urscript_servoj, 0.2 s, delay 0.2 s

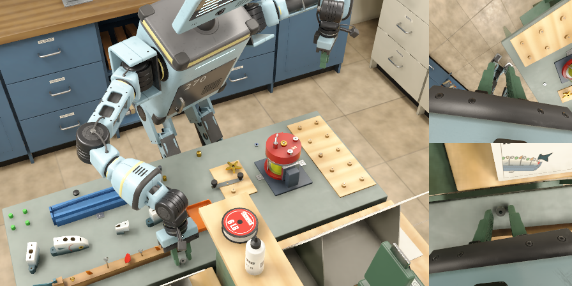R joints 117 61 -101 79 -93 70 -151, 587 -470 16, 19 -4 -98, -17 -99 1, 28. L joints 144 71 -92 125 -68 105 -96, 368 327 220, 0 0 -100, 47 -88 0, 23. Torso joints 412. Base. Camera 1381 -948 1424, -56 43 -71, 62 78 -2
servoj([2.0403, 1.0581, -1.7688, 1.3777, -1.6295, 1.2210, -2.6275]) # right
rq_move(189) # right
servoj([2.5132, 1.2427, -1.6048, 2.1833, -1.1890, 1.8271, -1.6680]) # left
rq_move(202) # left
set_torso([0.412])
set_base([0.000, 0.000, 0.0000])

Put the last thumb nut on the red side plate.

servoj([2.0286, 1.0534, -1.7700, 1.3705, -1.6317, 1.2099, -2.6289]) # right
rq_move(254) # right
set_base([0.000, 0.000, 0.0001])
